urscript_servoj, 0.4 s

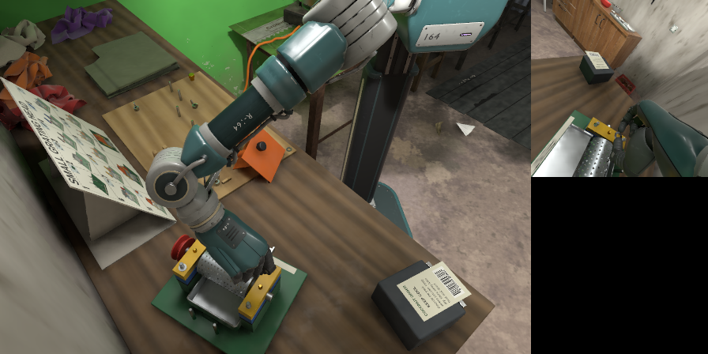R joints 108 19 129 66 82 83 50, 540 -456 961, -1 1 -100, 62 79 0, 4, tips 18 33 107, 18 58 108, 6 45 63, -10 43 56, -22 42 51. Torso joints 719. Base. Camera 837 -440 1556, -64 4 -77, 8 100 -2
servoj([1.8895, 0.3311, 2.2550, 1.1508, 1.4393, 1.4401, 0.8711])
rq_move(245)
set_thumb([0.018, 0.033, 0.107])
set_index([0.018, 0.058, 0.108])
set_middle([0.006, 0.045, 0.063])
set_ring([-0.010, 0.043, 0.056])
set_little([-0.022, 0.042, 0.051])
set_torso([0.719])
set_base([0.000, 0.000, 0.0000])

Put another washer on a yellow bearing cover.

servoj([1.6533, 0.3827, 2.1993, 0.7708, 1.6072, 1.4964, 1.0314])
rq_move(255)
set_thumb([0.018, 0.037, 0.104])
set_index([0.019, 0.053, 0.106])
set_middle([0.006, 0.045, 0.062])
set_ring([-0.011, 0.042, 0.056])
set_base([0.000, 0.000, -0.0001])
